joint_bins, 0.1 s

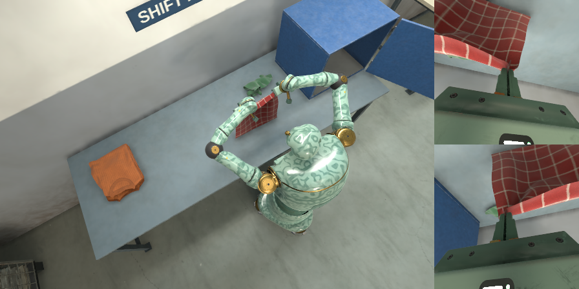R joints 118 34 -80 107 124 -119 112, 538 -129 300, 45 1 -90, -1 100 1, 2. L joints 129 34 -92 107 124 -107 108, 538 126 303, 44 0 -90, -2 100 -1, 2. Torso joints 245. Base. Camera -107 479 1547, 39 -9 -92, -47 -87 -11

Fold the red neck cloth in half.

130 124 129 117 128 127 122 0 129 125 130 117 129 126 121 1 128 128 128 128
